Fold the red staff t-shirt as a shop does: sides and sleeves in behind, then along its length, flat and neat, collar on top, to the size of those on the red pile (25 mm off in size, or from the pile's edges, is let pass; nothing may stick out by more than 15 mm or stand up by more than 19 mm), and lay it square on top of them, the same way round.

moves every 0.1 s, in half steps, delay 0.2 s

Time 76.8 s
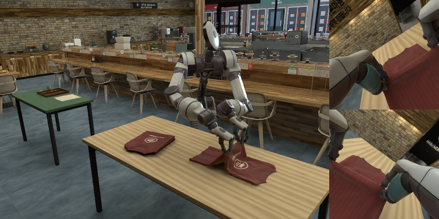C517 R589689634510599491576487436000t521543654i530562655m503560654e511629753 L622689673510599492424513563003t522459654i530437655m508435655e656670790

R518466484498500497500 L518466484496500498500
R516472487498500497500 L514474488496500498500m499514493
R512478490498500497500 L513478491498500497500
R509484492 L509482492
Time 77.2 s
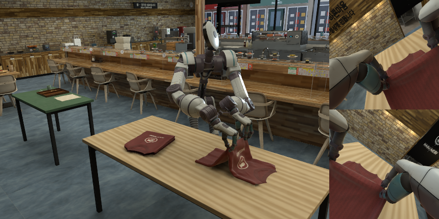C517 R593682631512599490576484437000t521543654i530562655m503560654e515626751 L626682670512599489424516563003t522459654i530437655m508435655e657667787

R506490494497500499500 L506488494499500498500
R503496498 L503496498
R500498500
hold
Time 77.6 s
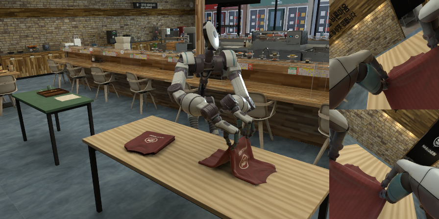C517 R595679630513598489576483437000t521543654i530562655m503560654e517626751 L627679669514598489424518563003t522459654i530437655m507435655e658666786

hold
L500500500
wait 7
R502494499 L502494499
R503488498 L503488498
R507482496499500498500 L505482497499500498500
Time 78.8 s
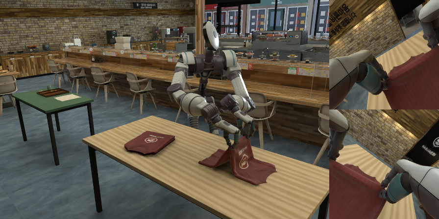C517 R595679630513598489576483437000t521543654i530562655m503560654e517626751 L628679668514598489424518563003t522459654i530437655m507435655e658666786

R506478494 L507478496
R507470493499500498500 L507472493499500498500
R509462492498500497500 L509464492498500497500
R511458491498500497500 L511458491498500497500e510478486
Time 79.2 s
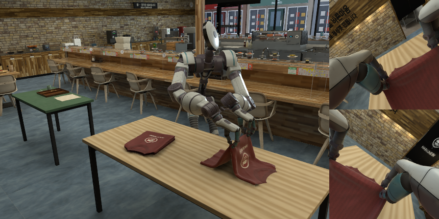C517 R596674628514598488576482437000t521543654i530562655m503560654e518624750 L629674667514598488424519563003t522459654i530437655m507435655e658664785

R511454491498500497500 L512452492498500497500e512476485
R511450491498500497500i498475488 L512450492498500497500e510476486
R510450493496500498500 L507450493496500498500
R507452496496500498500 L506452494496500498500
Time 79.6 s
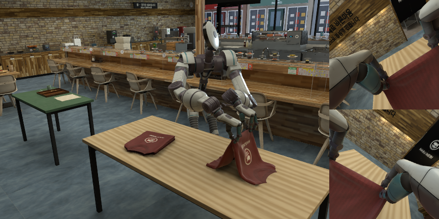C517 R599663626517598486575478438000t521543654i530562655m503560654e519620749 L632663665517598486425522562003t522459654i530437655m507435655e660659782

R505452497497500495500e492478495 L504450495497500495500
R504450495 L504450495
R501448497498500497500 L502450499498500497500
R500452500498500497500 L500450500498500497500
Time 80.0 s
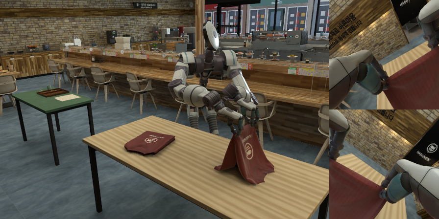C517 R600653625519597484575475438000t521543654i530562655m503560654e518615748 L633653664519597484425525562003t522459654i530437655m507435655e660654779

R500450500 L500450500
R500448500499500498500 L500450500499500498500
R500450500499500498500 L500450500498500497500e506474487
R498452501499500498500 L500450500e506472487
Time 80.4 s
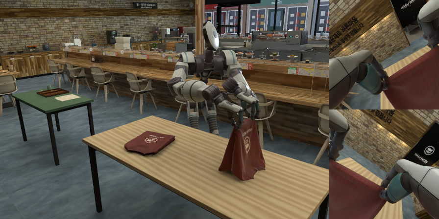C517 R600644625521596483574473439000t521543654i530562655m503560654e517611748 L633644664521596483426527562003t522459654i530437655m507435655e660650776

R498450501499500498500 L498450501499500498500e501472487
R498446501 L497448502
R499448503499500498500 L498450504499500498500
R499450503498500497500 L499450503
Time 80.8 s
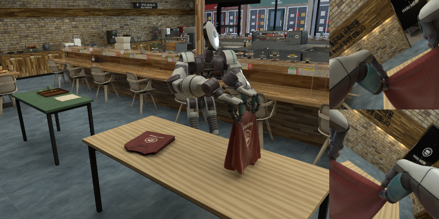C517 R600633625522596482574472439000t521543654i530562655m503560654e516607747 L632633664522596482426528561003t522459654i530437655m507435655e660644773

R497450502e490472499 L497450502499500498500
R495456503e489474502 L497454502499500498500
R495458503499500498500 L497458502
R495468503 L497468502499500498500
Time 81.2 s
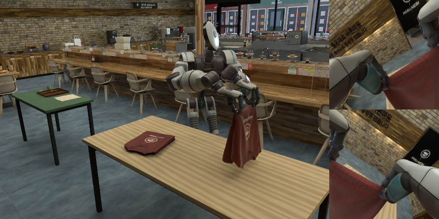C517 R600622626523595481574470439000t521543654i530562655m503560654e514602747 L632622665523595481427530561003t522459654i530437655m507435655e659638771

R496472501 L497472502
R498480501 L497480502499500498500
R498486501 L497486502
R498492501497500499500 L498492501
